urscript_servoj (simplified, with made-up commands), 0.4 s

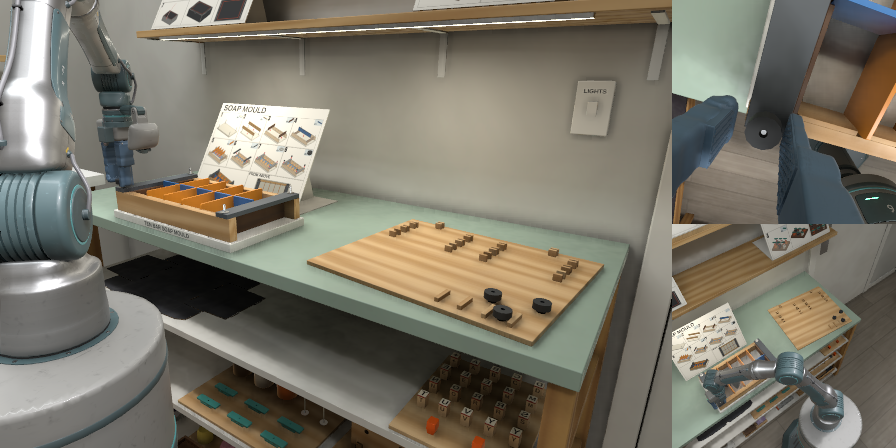R joints -32 26 97 0 58 -133, 496 294 100, -1 0 -100, -25 -97 0, 38. Torso joints 104. Base. Camera -398 -600 359, 89 34 -30, 35 -94 1
servoj([-0.5629, 0.4515, 1.6876, 0.0034, 1.0065, -2.3259])
rq_move(147)
set_torso([0.104])
set_base([0.000, 0.000, 0.0000])

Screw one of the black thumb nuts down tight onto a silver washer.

servoj([-0.5651, 0.4552, 1.6805, -0.0051, 1.0052, -2.5024])
rq_move(255)
set_base([0.000, 0.000, 0.0001])
